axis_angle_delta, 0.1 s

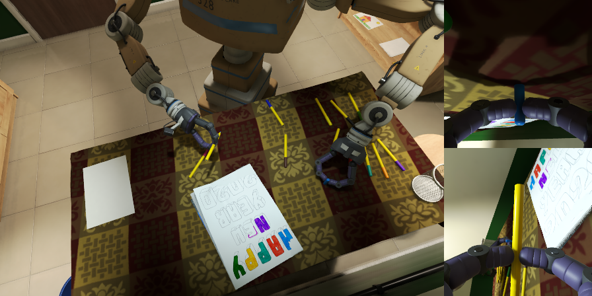R 491 180 106, 22 95 -22, 19 -26 -95, 3, tips 0 -11 130, 0 8 130. L 413 508 17, 70 -12 -70, 17 98 0, 4, tips 0 12 130, 0 -9 131. Camera 753 387 734, -37 -27 -89, -48 88 -6

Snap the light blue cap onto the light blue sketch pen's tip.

right position: 0.0 0.0 0.0; rotation: -0.47 -0.76 0.44 0.1; gripper: 0.0; thumb: 0.0 0.7 -0.4; index: 0.0 -1.0 -0.5
left position: 0.0 0.1 1.2; gripper: 0.0; thumb: 0.0 -0.3 -0.1; index: 0.0 0.4 -0.2
